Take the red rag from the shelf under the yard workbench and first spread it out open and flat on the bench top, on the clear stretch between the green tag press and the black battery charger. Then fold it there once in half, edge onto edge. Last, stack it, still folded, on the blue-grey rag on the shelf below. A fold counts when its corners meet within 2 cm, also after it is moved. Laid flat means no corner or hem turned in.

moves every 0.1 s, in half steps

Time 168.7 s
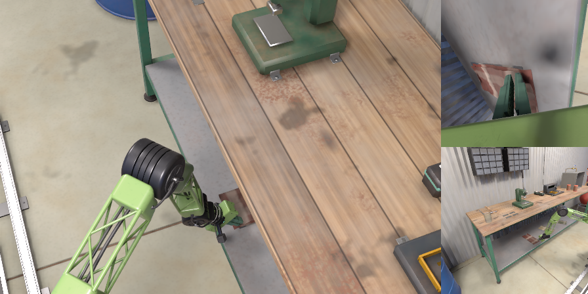C553 R529982531563574523430567474006e468827481

R486510487
R491514492
R495516495
R497514495
hold
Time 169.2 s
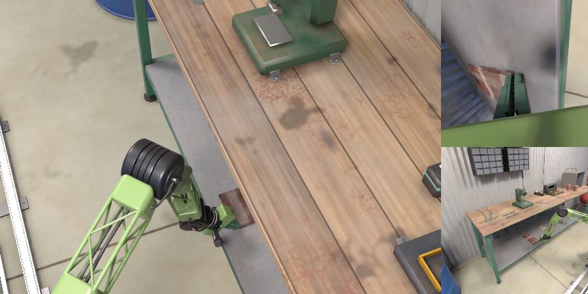C553 R527985529563574523430567475004e467829482

R498506498
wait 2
R498498498
R498490498
R498482498
R498478498
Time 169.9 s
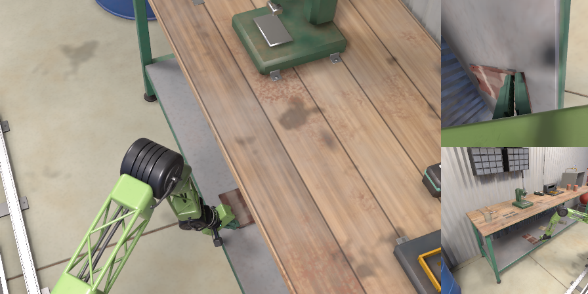C553 R526983529563574523430567474006e467827481

R497474495
R493474493
R484468485
R478464476
R475458471
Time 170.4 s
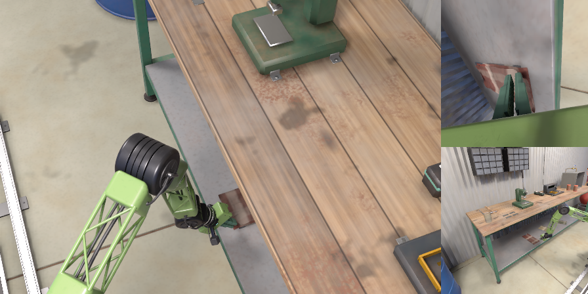C553 R523975526563574523430567474006e464819479

R475464471
R480470476
R487480483
R494490491
hold
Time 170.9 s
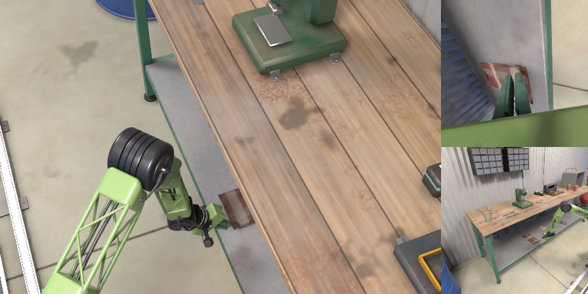C553 R519968520563574523430567474006e462811476

hold
hold
R502502502500496498500
R504504503503490496504
R506510503505480495500
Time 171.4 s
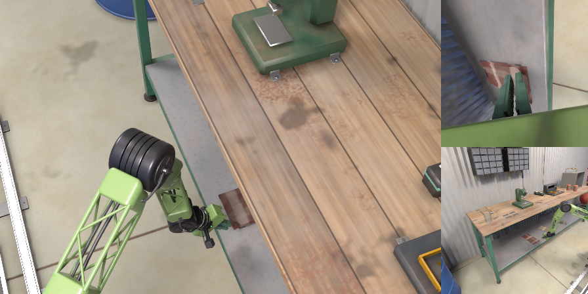C553 R519969521563573526432568473007e463811476

R505512505507474493506
R505514507510470492500
R505514509510468490503
R505516507510466490500
R505514507510466490503
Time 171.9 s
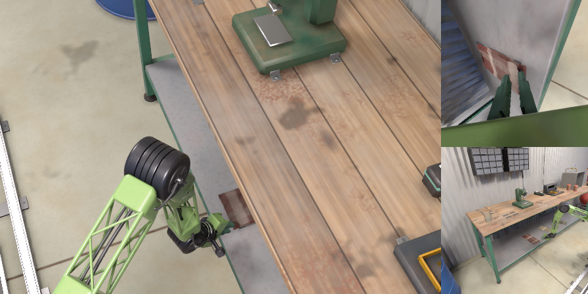C553 R521972523558565550449576460018e471817474

R503514505510468492500
R503516505510468492504
R503514507510468490500
R503512507510468490500
R503514505510468492500
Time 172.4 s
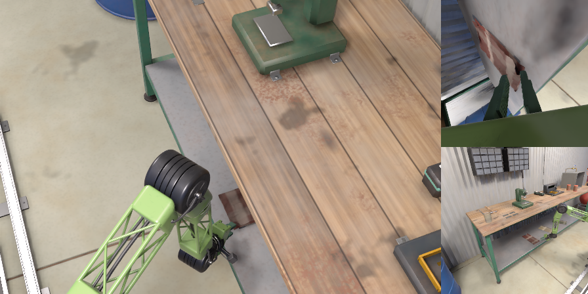C553 R521976524545555570468583455022e483825470

R502514502508470491504
R502508502507476493500
R500506502505484497500
R502504500
hold
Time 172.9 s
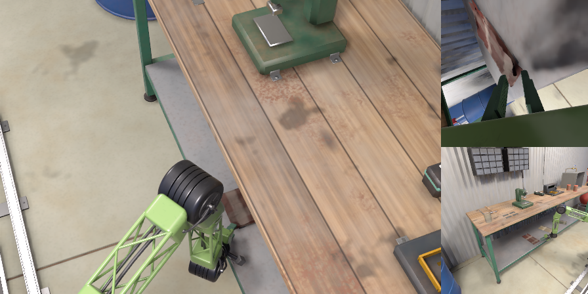C553 R521978525536550579479586454026e491831466

hold
hold
R500500500500504498500
R502502502500510498500
R503502507500520500500
R506502509500528500500
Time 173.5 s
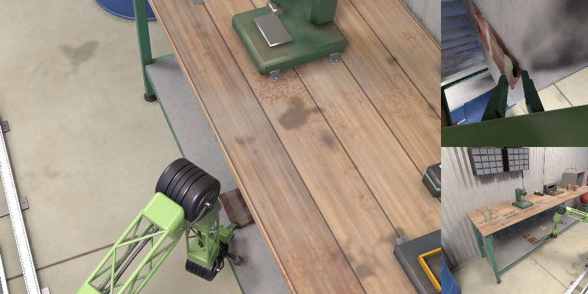C553 R522978525540550577477587456026e488832468

R506502509500526500500
R506502509500520500500
R510500512500512500500
R511502516
R511500516
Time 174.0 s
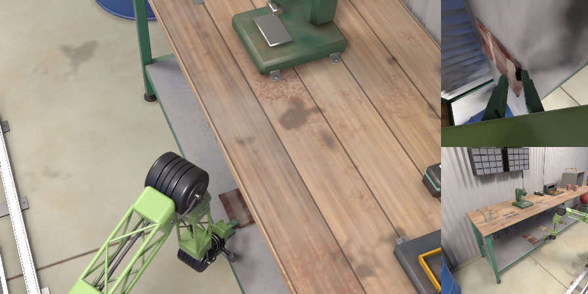C553 R524979528553550569469587460026e482832473

R511500516
R512500514
R510502512500500500487
R505504507
R500510502500500500474
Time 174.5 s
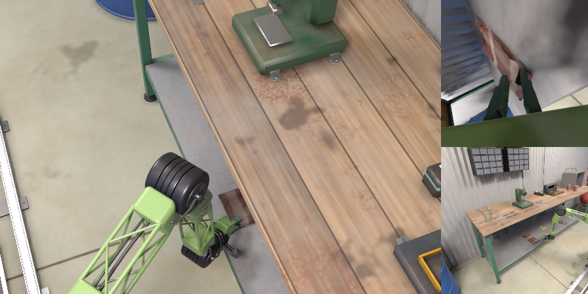C553 R527979532553550569469587460017e482833473

R498514498
R498514498
R500510498
R500506500
hold
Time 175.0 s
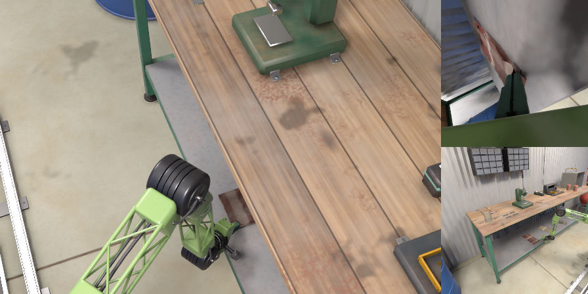C553 R527982531553550569469587460002e483836474

hold
hold
R502490502503500496500
R505480505507500493500
R506472509512500492500
R508468512514500490500
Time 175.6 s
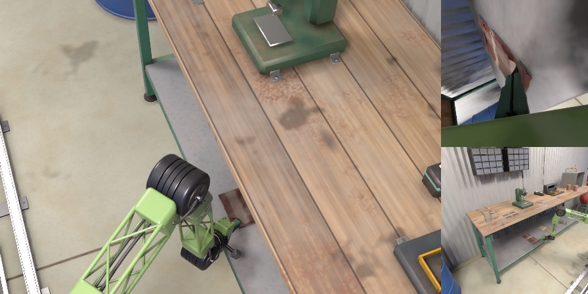C553 R527979532555545571473589464002e483836474

R510464514517500487500
R513466517519500485500
R515470519521500483500
R517472519521500483500
R513478517519500485500
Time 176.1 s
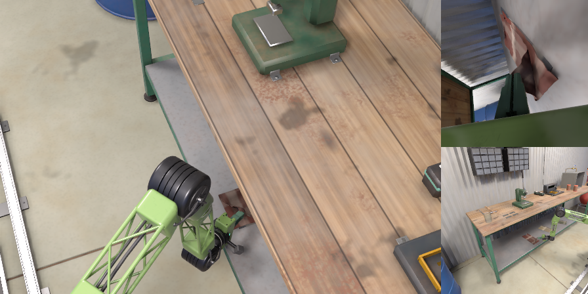C553 R531970537559525577485597480002e483840475

R508486512512500490500
R503494505507500495500
hold
R500500500
hold
hold
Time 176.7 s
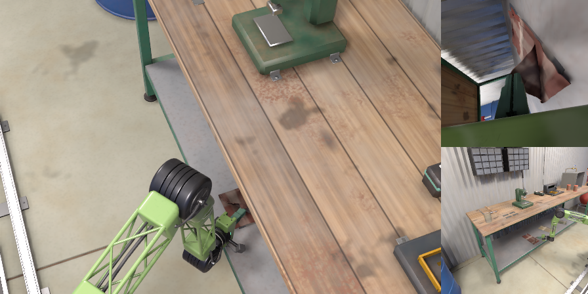C553 R532968538560518578489598486002e484843475

hold
R495506495495500503500
R490514488491500506500
R485520481484500511500
R482528476481500515500
R482528474481500517500
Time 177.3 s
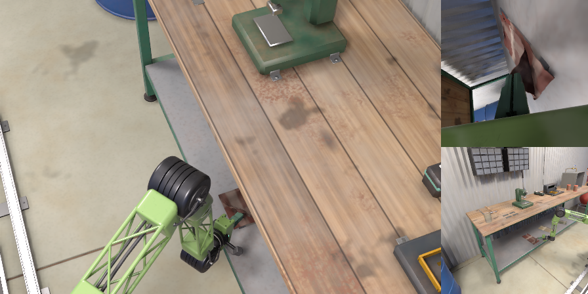C553 R529972535558530576482596477002e483839475

R484532477481500515500
R485530481481500513500
R486534485484500511500
R490530488488500510500
R494524491490500508500
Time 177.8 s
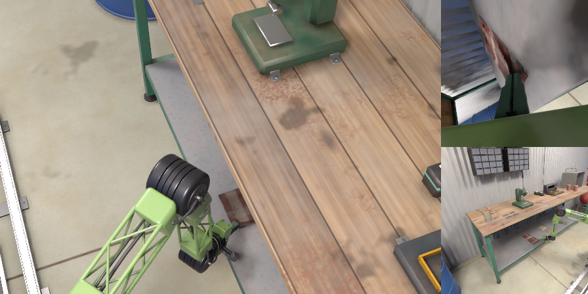C553 R525980530554547570472589463002e483836474

R497512493493500505500
R498504498
hold
hold
R498500498
R497500495500500500510
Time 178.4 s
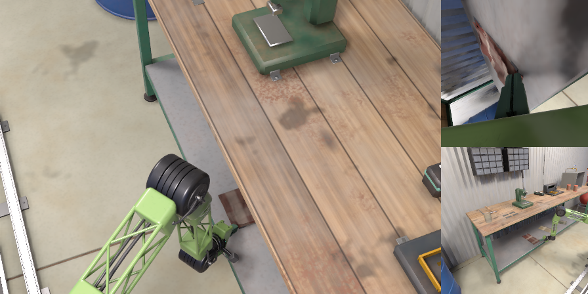C553 R525982529553550569470587460002e483836474

hold
R500496500500500500518
R500492502
R500488502500500500507
R502490502
